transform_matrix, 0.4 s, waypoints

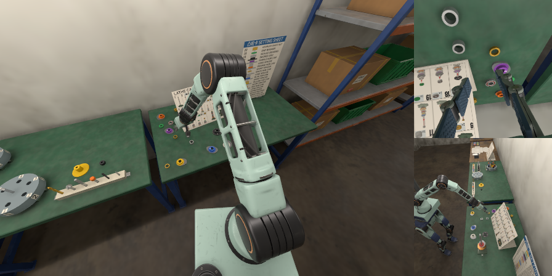R 645 272 125, 47 29 -83, -53 85 -1, 50. Base. Camera -4 131 804, 62 -4 -78, -6 -100 0
matrix: -0.706 -0.528 0.472 0.645 -0.442 0.850 0.288 0.272 -0.553 -0.005 -0.833 0.125; gripper: 0.050
base: 0.000 0.000 0.000

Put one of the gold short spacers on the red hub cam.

matrix: -0.708 -0.503 0.496 0.642 -0.412 0.865 0.288 0.318 -0.574 -0.001 -0.819 0.065
